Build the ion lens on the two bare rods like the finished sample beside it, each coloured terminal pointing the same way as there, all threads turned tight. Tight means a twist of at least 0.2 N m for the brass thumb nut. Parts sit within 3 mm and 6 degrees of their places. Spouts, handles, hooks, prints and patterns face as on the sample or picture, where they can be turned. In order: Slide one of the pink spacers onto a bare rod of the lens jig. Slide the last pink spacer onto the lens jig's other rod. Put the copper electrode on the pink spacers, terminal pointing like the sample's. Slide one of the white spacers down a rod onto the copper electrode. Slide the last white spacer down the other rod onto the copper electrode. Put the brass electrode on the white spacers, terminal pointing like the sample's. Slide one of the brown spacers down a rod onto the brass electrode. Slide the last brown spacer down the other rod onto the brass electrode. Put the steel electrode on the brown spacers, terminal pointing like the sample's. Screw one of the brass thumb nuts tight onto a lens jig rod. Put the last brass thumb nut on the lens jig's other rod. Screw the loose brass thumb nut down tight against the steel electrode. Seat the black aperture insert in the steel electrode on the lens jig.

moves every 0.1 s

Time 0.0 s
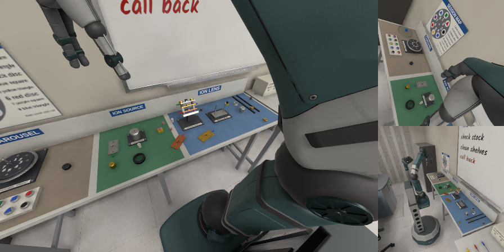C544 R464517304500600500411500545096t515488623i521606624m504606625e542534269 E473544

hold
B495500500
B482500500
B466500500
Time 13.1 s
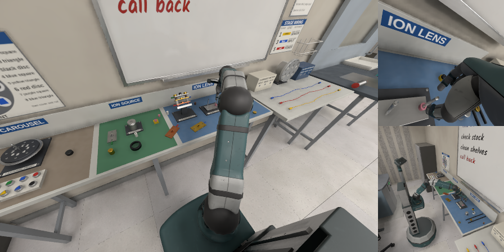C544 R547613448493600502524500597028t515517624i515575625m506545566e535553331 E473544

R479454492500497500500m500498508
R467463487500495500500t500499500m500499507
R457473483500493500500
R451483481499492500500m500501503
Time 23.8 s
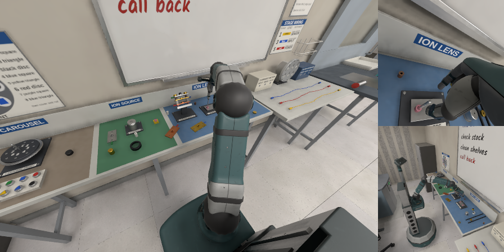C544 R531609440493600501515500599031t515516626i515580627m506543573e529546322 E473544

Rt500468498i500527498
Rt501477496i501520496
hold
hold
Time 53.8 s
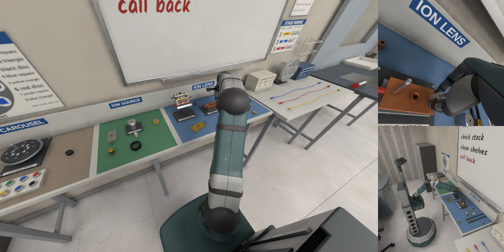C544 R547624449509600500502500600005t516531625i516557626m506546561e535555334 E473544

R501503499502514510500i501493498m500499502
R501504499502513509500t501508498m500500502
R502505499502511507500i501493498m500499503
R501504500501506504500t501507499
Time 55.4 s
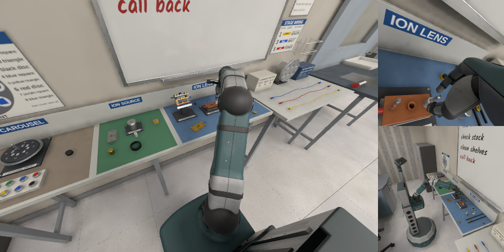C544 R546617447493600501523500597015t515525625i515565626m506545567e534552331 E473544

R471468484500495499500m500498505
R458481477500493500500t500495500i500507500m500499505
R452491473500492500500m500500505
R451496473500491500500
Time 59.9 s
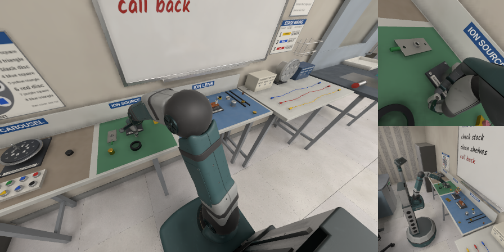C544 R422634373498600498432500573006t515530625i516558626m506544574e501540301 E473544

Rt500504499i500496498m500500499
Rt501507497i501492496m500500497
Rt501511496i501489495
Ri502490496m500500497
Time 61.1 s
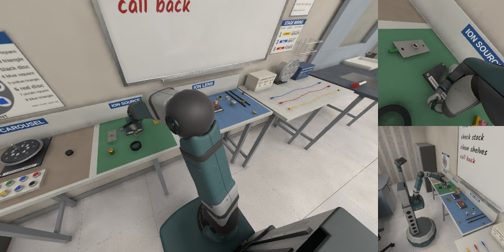C544 R422631374498600498432500573004t515531624i517556625m507544565e502540301 E473544

R517470510500504500500i501490497m500500497
R530469517500507500500
R540473523500509500500
R546479527500511500500
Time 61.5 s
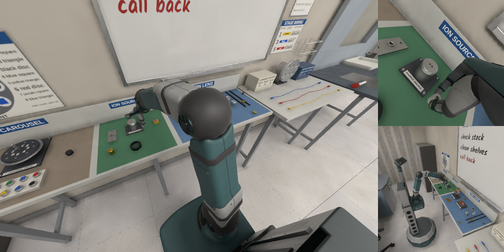C544 R435618382497600498441500580004t515531624i516556626m507544563e509537297 E473544

R549484528500511500500
R551488529500511499500
R552490530500512499500
R552491530500512500500
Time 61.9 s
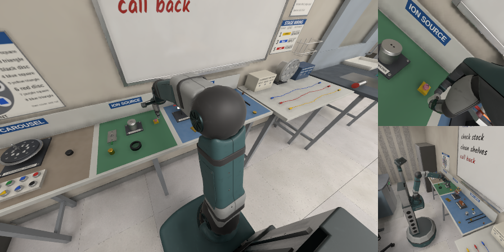C544 R456613394497600498455500589004t515531624i516556626m507544563e515536297 E473544

R552492530500512500500
R553492530500512499500
R553493530500511499500
R553492530500511499500
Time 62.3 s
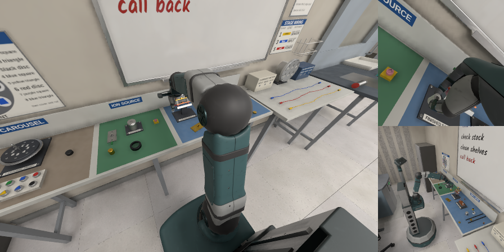C544 R474610405497600499469500595004t515531624i516556626m507544563e518536299 E473544

R552492530500511500500
R552492530501511500500
R553493529500511500500
R553492529500511500500
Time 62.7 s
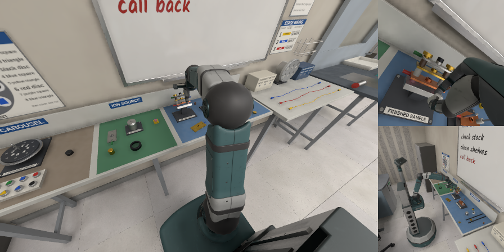C544 R495607418496600499486500599004t515531624i516556626m507544563e521538305 E473544

R553493529500510499500
R552493529501509499500
R552495529501509500500
R551498528500509500500
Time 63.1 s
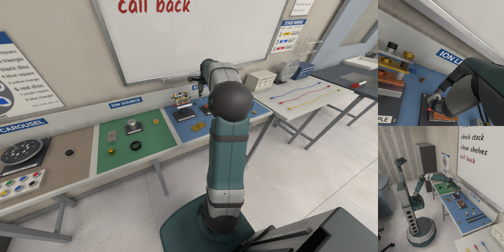C544 R516604431497600500500500600004t515531624i516556626m507544563e525541315 E473544

R547502525500508500500
R535507518501506500500
R522510511501503500500
R510507505
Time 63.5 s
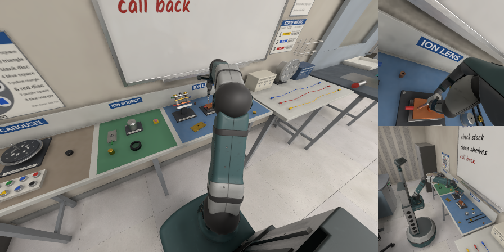C544 R531607440497600500509500600004t515531624i516556626m507544563e529546322 E473544

hold
hold
R501499499500500500500
R501500500
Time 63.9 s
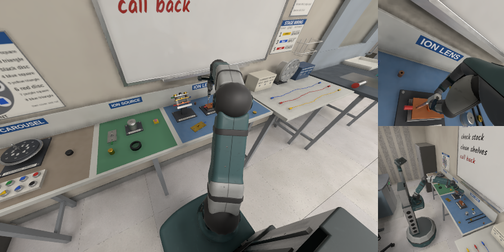C544 R531607440497600500509500600004t515531624i516556626m507544563e529546323 E473544

R500503500
R500507500
R500508500
R500509500
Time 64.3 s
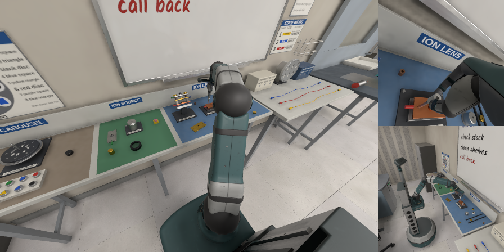C544 R531609440497600500509500600004t515531624i516556626m507544563e529546323 E473544

R500514500
R500521500
R500527500
R500528500
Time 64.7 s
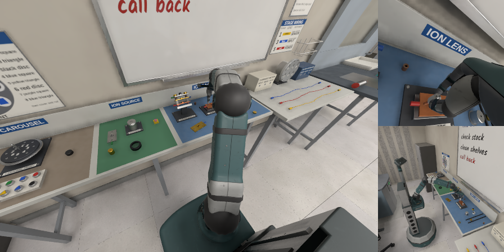C544 R531619440497600500509500600004t515531624i516556626m507544563e529547324 E473544

R500523500
R500515500
R500507499
hold
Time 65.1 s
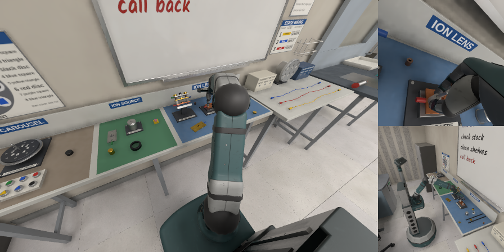C544 R531625440497600500509500600004t515531624i516556626m507544563e529548326 E473544

hold
R500499500t501505499i501495498
R500496500t500499500i500499500
R500490500t500498500i500502500
R500483500t500496500i499504500
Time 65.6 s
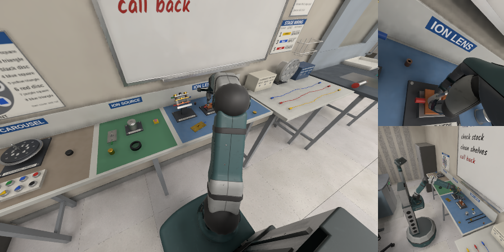C544 R531623440497600500509500600006t515530624i516558626m507544563e529548325 E473544

R500474500t500492500i499512499m500500502
R500468500m500499507
R500471500t501498500i500507500m500500505
R500479500t500502500m500500503
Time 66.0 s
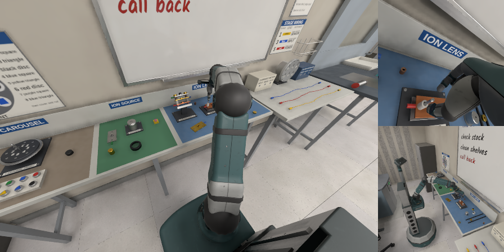C544 R531611440497600500509500600018t515523624i515569625m507543568e529547324 E473544

R500489500t500502500m500500502
hold
Rm500500502
Rm500500502
Rm500500502
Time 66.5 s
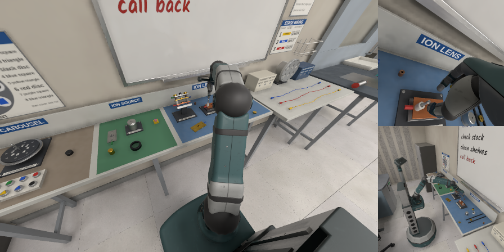C544 R531608440497600500509500600016t515525624i515569626m507543571e529546323 E473544

Rt500496501i499505501m500500502
Rt500485502i499517502m500500502
Rt500473501i500526500m499500502
Rt500469498i500530497m499500502
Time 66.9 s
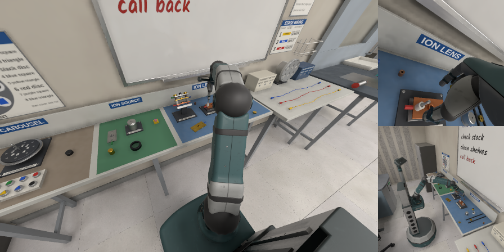C544 R531608440497600500509500600038t515511626i514585627m506543573e529546323 E473544

Rt500477496i501521496
hold
hold
Rt500498500
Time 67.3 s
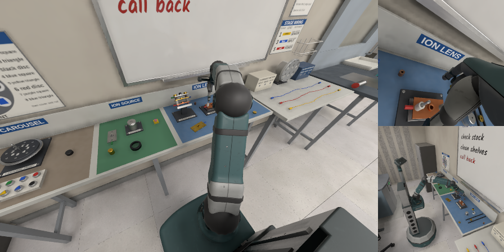C544 R531608440497600500509500600070t515488623i515603624m506543574e529546323 E473544

Rt500501501i500498501
R500495499t501516501i500487501
R499488496
R494490486501499500500t500513498i500489496
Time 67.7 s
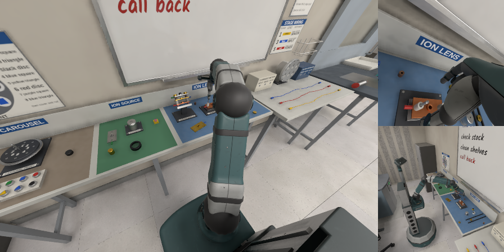C544 R531605439497600500509500600050t516502624i515591626m506543574e529546322 E473544

R488499472501497499500t500506496i500493493
R484508461501496499500t500505493i500496492
R482515458500496499500t500503495i500499496
R482519458500496499500t500503501i500497499m500500499
